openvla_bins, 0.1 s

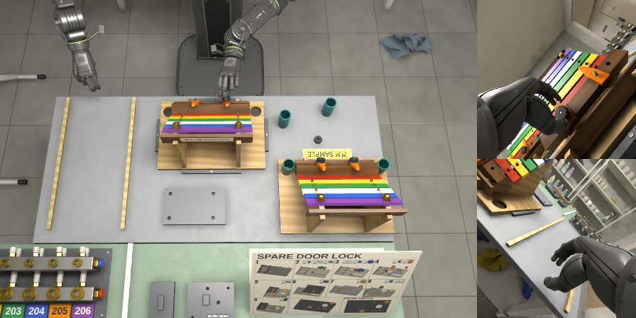R -461 -249 1314, 0 43 90, 20 89 -42, 30, tips 13 18 104, 20 61 105, 5 61 106, -8 34 56, -18 33 50. L -41 -203 1291, -1 93 36, 22 -34 91, 37, tips 13 -15 104, 20 -64 105, 5 -64 105, -9 -34 56, -18 -33 50. Base. Camera 1246, 0 -34 -94

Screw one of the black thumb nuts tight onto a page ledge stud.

128 128 128 128 128 128 96 128 128 128 128 128 128 128 128 128 128 128 128 128 128 128 128 129 128 127 93 114 116 128 128 128 128 128 128 128 128 128 128 128 128 128 128 128 128 128 128
